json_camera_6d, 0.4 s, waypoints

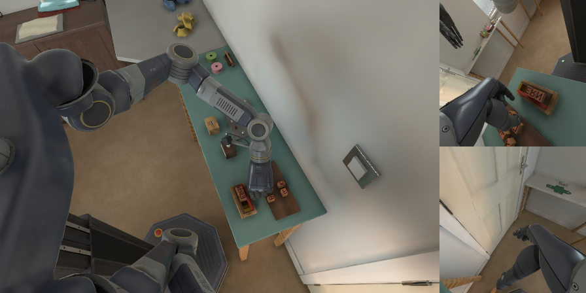R 141 370 487, 37 9 93, 51 82 -28, 96, tips 15 -12 123, 21 106 124, 4 106 125, -13 107 122, -28 104 102. L 124 145 813, 20 51 84, 17 -86 48, 21, tips 15 -22 125, 14 -72 126, 6 -43 74, -10 -40 66, -21 -39 60. Base. Camera 855, -8 -50 -86
{"right": {"position": [0.141, 0.370, 0.487], "rotation": [0.781, -0.571, -0.251, 0.506, 0.815, -0.282], "gripper": 0.096, "thumb": [0.015, -0.012, 0.123], "index": [0.021, 0.106, 0.124], "middle": [0.004, 0.106, 0.125], "ring": [-0.013, 0.107, 0.122], "little": [-0.028, 0.104, 0.102]}, "left": {"position": [0.124, 0.145, 0.813], "rotation": [-0.965, -0.048, 0.259, 0.172, -0.861, 0.478], "gripper": 0.021, "thumb": [0.015, -0.022, 0.125], "index": [0.014, -0.072, 0.126], "middle": [0.006, -0.043, 0.074], "ring": [-0.010, -0.040, 0.066], "little": [-0.021, -0.039, 0.060]}, "base": [0.000, 0.000, 0.000]}

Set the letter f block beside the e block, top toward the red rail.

{"right": {"position": [0.141, 0.370, 0.487], "rotation": [0.781, -0.572, -0.251, 0.506, 0.815, -0.282], "gripper": 0.096, "thumb": [0.015, -0.012, 0.123], "index": [0.021, 0.106, 0.124], "middle": [0.004, 0.106, 0.125], "ring": [-0.013, 0.107, 0.122], "little": [-0.028, 0.104, 0.102]}, "left": {"position": [0.148, 0.138, 0.816], "rotation": [-0.925, 0.353, -0.143, -0.377, -0.788, 0.487], "gripper": 0.020, "thumb": [0.015, -0.022, 0.125], "index": [0.014, -0.072, 0.126], "middle": [0.006, -0.043, 0.074], "ring": [-0.010, -0.040, 0.066], "little": [-0.021, -0.039, 0.059]}, "base": [0.000, 0.000, 0.000]}
